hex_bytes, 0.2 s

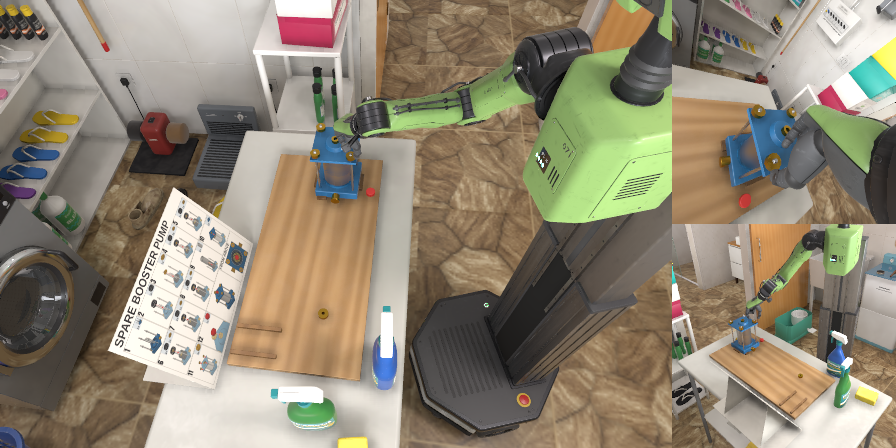R -24 937 839, 9 99 6, -60 0 80, 24, tips 15 20 124, 15 74 126, 6 43 74, -10 40 66. Base. Camera 1169, -6 84 54, 100 7 0

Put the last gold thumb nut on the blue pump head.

8047F77F180580181BC0B800800800800800800800800800800800800800800800
